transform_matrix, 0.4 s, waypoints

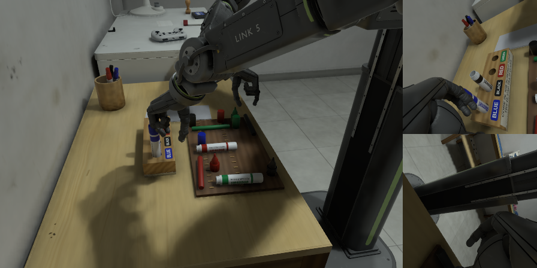R 308 -59 809, 3 50 -87, -100 7 0, 19, tips 13 17 105, 13 62 105, 5 37 62, -8 34 56, -18 33 50. L 535 162 868, 0 1 -100, -71 71 0, 31, tips 13 -18 104, 20 -61 106, 6 -61 105, -8 -34 56, -18 -32 50. Base. Camera 555 682 1195, -13 -83 -54, -99 16 -1
right matrix: -0.056 -0.998 0.034 0.308 -0.865 0.065 0.497 -0.059 -0.498 -0.002 -0.867 0.809; gripper: 0.019; thumb: 0.013 0.017 0.105; index: 0.013 0.062 0.105; middle: 0.005 0.037 0.062; ring: -0.008 0.034 0.056; little: -0.018 0.033 0.050
left matrix: -0.705 -0.709 0.000 0.535 -0.709 0.705 0.007 0.162 -0.005 0.005 -1.000 0.868; gripper: 0.031; thumb: 0.013 -0.018 0.104; index: 0.020 -0.061 0.106; middle: 0.006 -0.061 0.105; ring: -0.008 -0.034 0.056; little: -0.018 -0.032 0.050
base: 0.000 0.000 0.000

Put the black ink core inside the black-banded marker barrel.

right matrix: -0.059 -0.998 0.033 0.308 -0.866 0.068 0.495 -0.059 -0.496 0.000 -0.868 0.790; gripper: 0.012; thumb: 0.013 0.022 0.105; index: 0.013 0.058 0.105; little: -0.017 0.033 0.049
left matrix: -0.705 -0.709 0.000 0.535 -0.709 0.705 0.006 0.163 -0.004 0.005 -1.000 0.868; thumb: 0.012 -0.018 0.105; index: 0.020 -0.062 0.106; little: -0.017 -0.032 0.050
